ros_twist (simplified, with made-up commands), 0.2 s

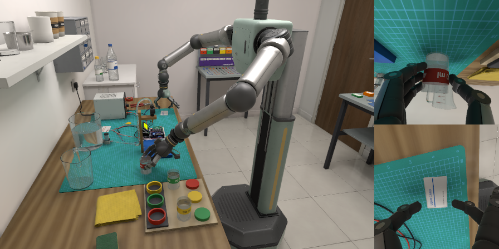R 487 -503 42, 0 0 -100, -99 12 0, 56, tips 0 -38 134, 23 103 129, 0 36 136, -23 103 129. L 627 217 53, 71 -6 -70, 7 100 -1, 47, tips 0 32 145, 23 -27 146, 0 -33 147, -23 -30 146. Base. Camera 613 1211 710, -16 -89 -42, -99 17 1

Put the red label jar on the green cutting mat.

right_twist: {linear: {x: 0.000, y: 0.000, z: 0.000}, angular: {x: 0.00, y: 0.00, z: 0.00}}
right_gripper: {position: 0.056}
right_thumb: {thumb_x: 0.000, thumb_y: 0.000, thumb_z: 0.000}
right_index: {index_x: 0.000, index_y: 0.000, index_z: 0.000}
right_middle: {middle_x: 0.000, middle_y: 0.000, middle_z: 0.000}
right_ring: {ring_x: 0.000, ring_y: 0.000, ring_z: 0.000}
left_twist: {linear: {x: 0.000, y: 0.000, z: 0.000}, angular: {x: 0.00, y: 0.00, z: 0.00}}
left_gripper: {position: 0.048}
left_thumb: {thumb_x: 0.000, thumb_y: 0.030, thumb_z: 0.005}
left_index: {index_x: 0.000, index_y: -0.012, index_z: 0.002}
left_middle: {middle_x: 0.000, middle_y: -0.031, middle_z: 0.001}
left_ring: {ring_x: 0.000, ring_y: -0.021, ring_z: 0.001}
cmd_vel: {linear: {x: 0.000, y: 0.000}, angular: {z: 0.00}}
